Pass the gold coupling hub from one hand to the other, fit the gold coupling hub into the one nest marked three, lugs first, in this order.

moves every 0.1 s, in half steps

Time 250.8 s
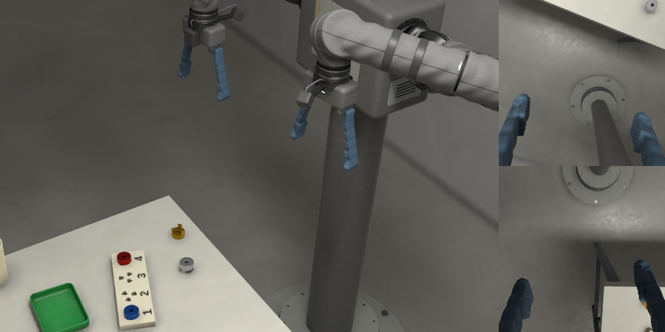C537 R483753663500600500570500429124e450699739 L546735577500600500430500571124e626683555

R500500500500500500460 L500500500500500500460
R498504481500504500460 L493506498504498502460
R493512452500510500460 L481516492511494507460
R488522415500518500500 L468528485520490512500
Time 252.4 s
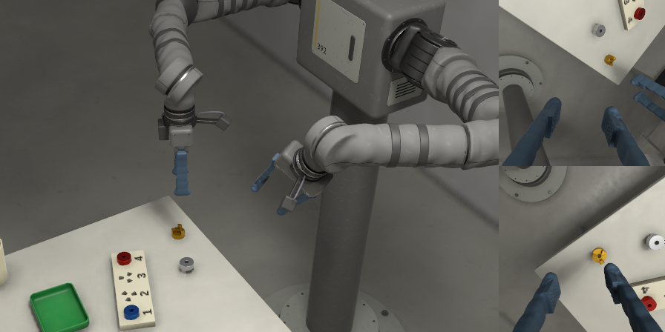C537 R474779601501600501510501401056e466713685 L520756565462581545424445534052e627704550

R491576441497550502500 L447540475532484521500
R495572461497546502500 L451538477528484519500
R494562477498540501500 L458532480524486517500
R498542488498528501500 L472522484516490513500e493514498
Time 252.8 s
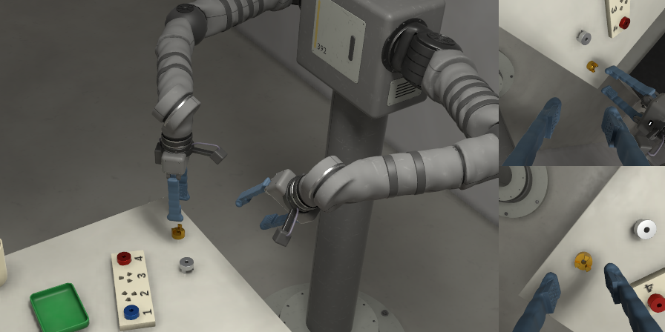C537 R473790594500600501485501401056e472721677 L512762562451569553428434519052e625709549

R499524496 L483512491509494508500
hold
hold
L500500500
hold
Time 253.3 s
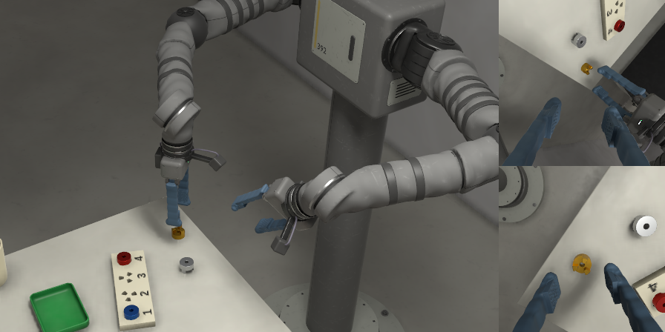C537 R473792594500600500481500402056e472723677 L511763561448566554429431516052e624710549

R499504498
R499524498
R497548500e504536499
R498568501
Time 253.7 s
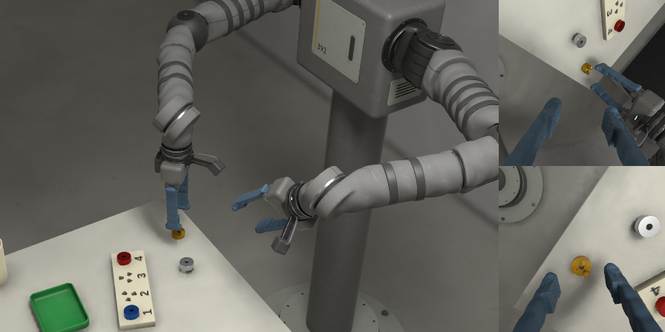C537 R473796594500600500481500402056e473725677 L511763561448566554429431516052e624710549

R498574501
R499562498
R500546500
R500528500
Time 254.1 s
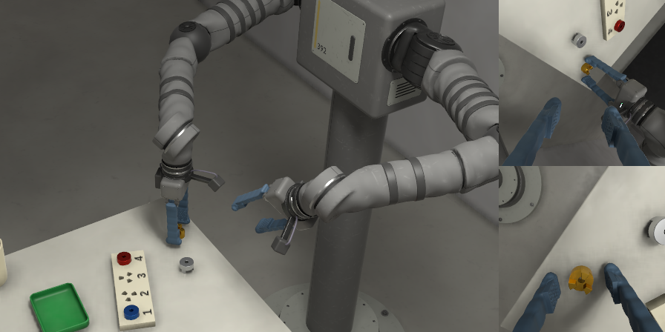C537 R473806594500600500481500402056e474732677 L511763561448566554429431516052e624710549

hold
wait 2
R500500500500500500460
R500500500500500500460
R500500500500500500460
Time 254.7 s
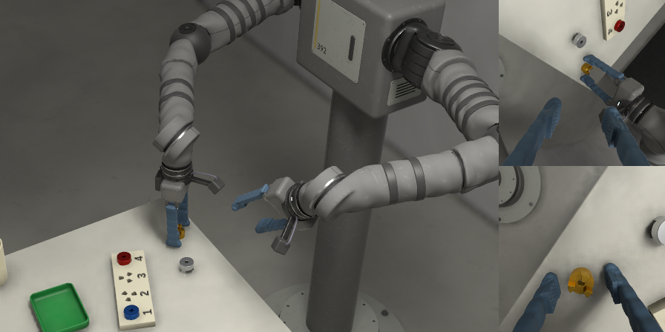C537 R472807594500600500481500402056e474733677 L511763561448566554429431516052e624710549

hold
R500500500500500500460
R500500500500500500467
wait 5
R500486500498506491500 L494502502501498502500
